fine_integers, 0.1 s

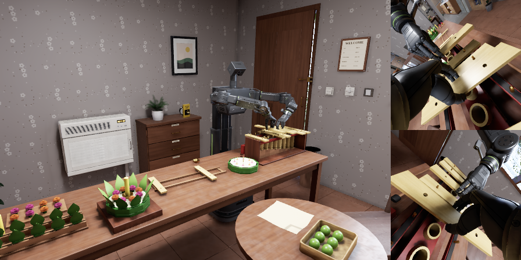R 537 -45 1013, 0 0 -100, 1 100 0, 35, tips 13 15 104, 20 63 106, 5 63 105, -9 34 48, -18 34 43. L 530 92 984, -2 -1 -100, -2 100 -1, 35, tips 13 -16 104, 20 -63 105, 5 -63 105, -9 -35 47, -18 -35 43. Base. Camera 1797 -1518 1488, -82 52 -25, 54 84 -1
53716,-4522,101338,-133,-31388,34,3520,1283,1497,10447,1976,6277,10555,542,6277,10539,-861,3432,4767,-1802,3441,4325,53012,9188,98439,298,-31255,128,3529,1298,-1556,10442,1974,-6342,10522,531,-6348,10496,-857,-3534,4715,-1831,-3543,4311,0,0,0

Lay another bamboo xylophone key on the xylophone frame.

53704,-4526,101367,-133,-31389,32,2021,1385,3103,10140,1899,5475,10429,520,5460,10331,-878,3446,4742,-1768,3442,4322,52931,9200,97719,291,-31262,121,2029,1369,-2959,10185,1899,-5571,10406,511,-5574,10289,-866,-3552,4691,-1801,-3543,4308,-4,-7,1
